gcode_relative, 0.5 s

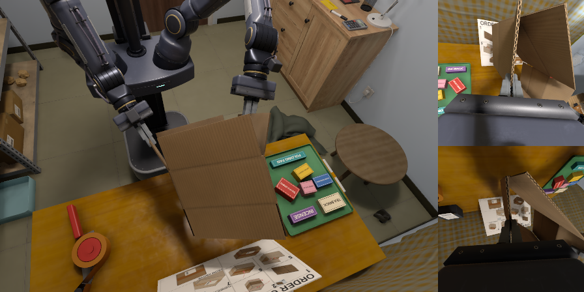R 537 -34 277, 76 31 -57, -26 95 17, 3. L 648 230 411, 69 -36 -63, -27 -93 24, 3. Base. Camera 973 -10 918, -47 23 -85, 34 94 7

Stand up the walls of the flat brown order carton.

T1 G91 G1 X37.3 Y-9.4 Z45.0 A-3.8 B20.0 C-3.5 S0.0
T2 G91 G1 X6.4 Y33.1 Z-47.7 A3.0 B19.9 C2.3 S0.0
